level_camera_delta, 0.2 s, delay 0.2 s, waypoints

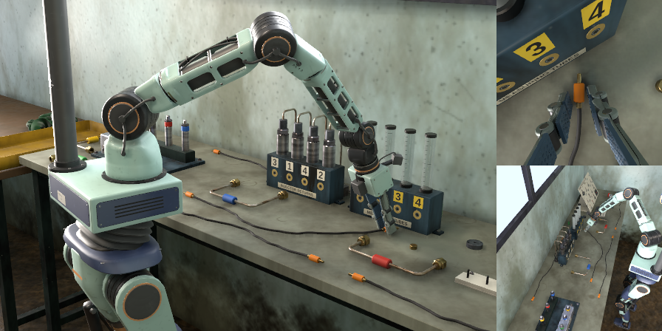R 364 676 1633, 35 92 19, 50 0 -87, 24. Base. Camera 700, 0 30 95, 100 -1 0

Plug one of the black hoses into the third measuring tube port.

R499502503500524500501 B500500500
